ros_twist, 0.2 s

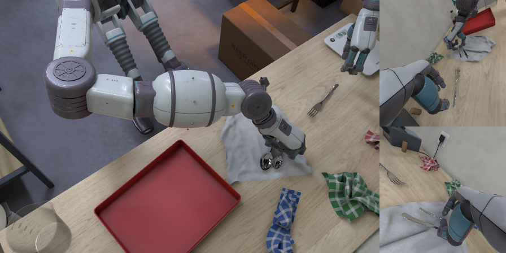R 867 13 876, 4 2 -100, 89 44 4, 1, tips 24 43 133, 27 74 135, 9 54 86. L 780 352 977, 1 0 -100, -71 70 -1, 34, tips 21 -31 153, 29 -85 155, 6 -85 155. Base. Camera 1067 -472 1790, -41 29 -87, 58 81 0

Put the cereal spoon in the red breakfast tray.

right_twist: {linear: {x: -0.066, y: -0.024, z: 0.012}, angular: {x: 0.13, y: -0.23, z: 0.21}}
right_gripper: {position: 0.006}
right_thumb: {thumb_x: 0.000, thumb_y: 0.000, thumb_z: 0.000}
right_index: {index_x: 0.000, index_y: 0.000, index_z: 0.000}
right_middle: {middle_x: 0.000, middle_y: 0.007, middle_z: 0.022}
left_twist: {linear: {x: 0.000, y: 0.000, z: 0.000}, angular: {x: 0.00, y: 0.00, z: 0.00}}
left_gripper: {position: 0.034}
left_thumb: {thumb_x: 0.000, thumb_y: 0.000, thumb_z: 0.000}
left_index: {index_x: 0.000, index_y: 0.000, index_z: 0.000}
left_middle: {middle_x: 0.000, middle_y: 0.000, middle_z: 0.000}
cmd_vel: {linear: {x: 0.000, y: 0.000}, angular: {z: 0.00}}
